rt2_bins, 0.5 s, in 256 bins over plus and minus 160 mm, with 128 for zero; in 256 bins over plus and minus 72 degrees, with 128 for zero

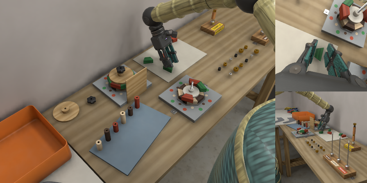R 813 36 63, -37 -32 -87, -65 76 -1, 32. Camera -130 351 865, 69 -11 -71, -18 -98 -2

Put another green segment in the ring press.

0 129 127 118 128 128 128 182
